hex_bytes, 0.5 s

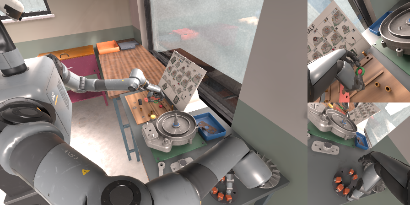R 226 601 351, 1 100 -2, 23 2 97, 96, tips 17 -13 122, 29 106 123, 6 107 125, -13 40 66. L -33 621 887, -1 100 0, -96 -1 -28, 14, tips 17 -24 108, 26 -64 109, 6 -44 73, -13 -40 65. Base. Camera 702, -5 58 82, 100 8 0

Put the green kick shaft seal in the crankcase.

800800800800800800000800800800800800800800800800800800800DAB8E16D57F68107AEDDE800800800800800800800800800800800800800800800
